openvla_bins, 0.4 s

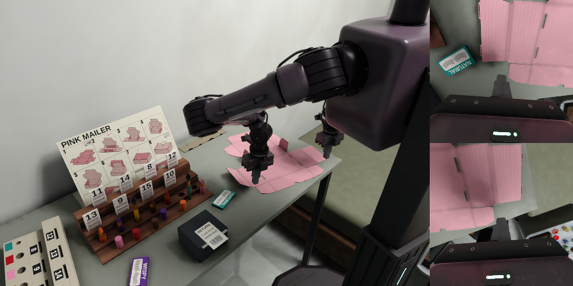R 476 52 1297, 6 82 57, 90 -29 33, 0. L 155 144 1166, -3 85 53, 90 -21 38, 0. Base. Camera 1606, -1 -84 -55

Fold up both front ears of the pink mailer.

126 155 146 128 128 128 0 131 154 148 128 128 128 0 128 128 128
